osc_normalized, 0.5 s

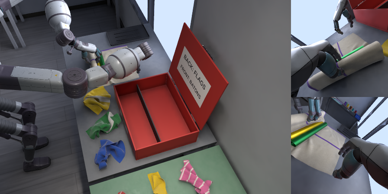R 911 -73 73, 0 1 -100, 0 100 1, 70, tips 21 13 153, 30 103 155, 6 103 155. L 652 58 78, 8 1 -100, -100 0 -8, 31, tips 21 -32 153, 30 -83 155, 6 -84 154. Base. Camera 587 -1238 1254, 20 59 -78, 95 -32 0

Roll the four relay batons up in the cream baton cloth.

[0.000, 0.000, 0.000, 0.000, 0.000, 0.000, -0.18, 0.000, 0.000, 0.000, 0.000, 0.000, 0.000, 0.000, 0.000, 0.000, 0.185, -0.005, -0.067, -0.004, 0.068, -0.001, 0.72, 0.000, 0.000, 0.000, 0.000, 0.000, 0.000, 0.000, 0.000, 0.000, 0.000, 0.000, 0.000]
